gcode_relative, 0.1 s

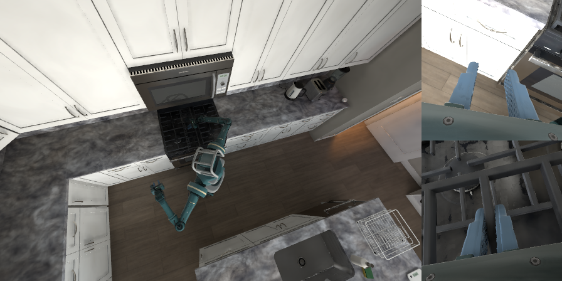R 470 -382 114, 55 48 -68, 65 -76 -1, 11. L 441 309 184, 63 -43 -65, -56 -83 0, 34. Base. Camera -35 312 1722, 11 -38 -92, -91 -42 6

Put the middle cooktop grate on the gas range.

T1 G91 G1 X0.0 Y0.0 Z0.0 A0.0 B0.0 C0.0 S0.0
M100 (base) -7.7 -6.4 0.0
